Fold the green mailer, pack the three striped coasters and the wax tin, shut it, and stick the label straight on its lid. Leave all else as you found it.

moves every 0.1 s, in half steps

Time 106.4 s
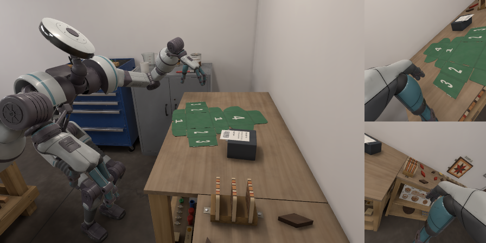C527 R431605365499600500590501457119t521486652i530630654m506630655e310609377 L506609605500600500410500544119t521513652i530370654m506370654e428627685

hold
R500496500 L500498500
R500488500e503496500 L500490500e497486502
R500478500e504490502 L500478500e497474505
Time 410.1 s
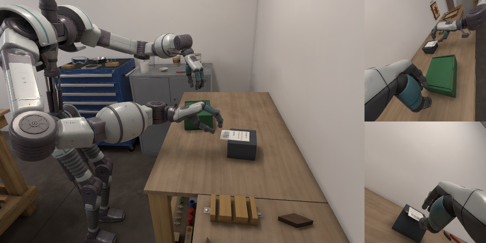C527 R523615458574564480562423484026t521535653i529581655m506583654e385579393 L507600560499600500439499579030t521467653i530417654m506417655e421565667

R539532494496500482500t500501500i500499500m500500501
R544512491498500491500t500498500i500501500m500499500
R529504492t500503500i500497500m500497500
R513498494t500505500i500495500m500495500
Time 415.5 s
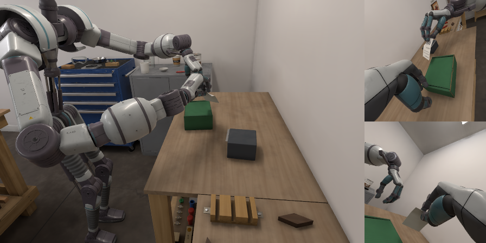C527 R516589499549559565538419544000t522550653i530566654m505567654e383593403 L506600560499600500438499578030t521467653i530417654m506417655e421565667

R491504546501462502500
R493502546501462502500
R493504546501462502500
R492506547501462502500
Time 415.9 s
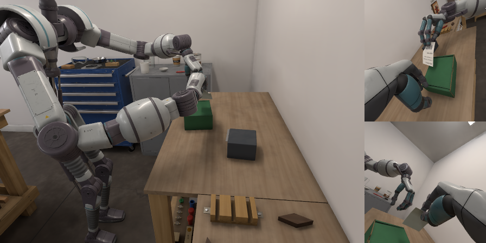C527 R513590511527557577524418552000t522550653i530566654m505567654e393594412 L506600560499600500438499578030t521467653i530417654m506417655e421565667

R492504547498462501500
R492506547498462501500
R494502543501466502500
R496504527501478502500
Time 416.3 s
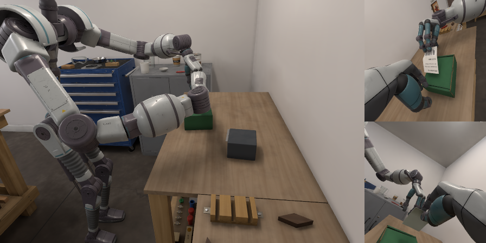C527 R510591520505557582510418556000t522550653i530566654m505567654e406592422 L506600560499600500438499578030t521467653i530417654m506417655e421565667

R497500510
hold
hold
hold
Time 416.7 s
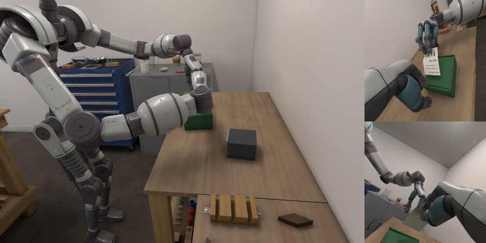C527 R509591521502557582508418557000t522550653i530566654m505567654e407592423 L506600560499600500438499578030t521467653i530417654m506417655e421565667

hold
L501502502
L501502502
L501500502
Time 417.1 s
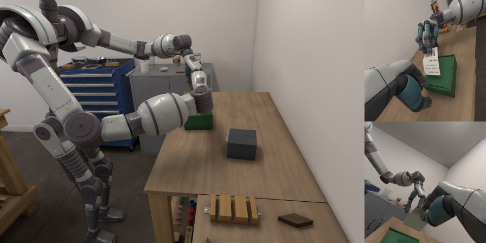C527 R510591522502557582508418557000t522550653i530566654m505567654e408592423 L507601560499600500438499578030t521467653i530417654m506417655e421566667

hold
hold
hold
R503522500500502503500
R504544499499502506500
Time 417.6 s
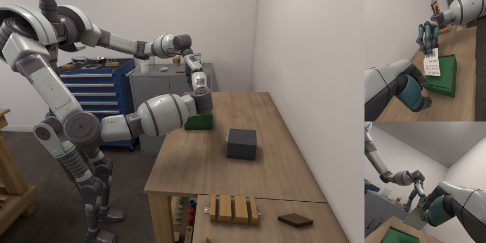C527 R510594521502557582509418557000t522550653i530566654m505567654e407592423 L507600560499600500438500578030t521467653i530417654m506417655e421565667

R502554499
R501546494e490520513
R500540487
R498540481
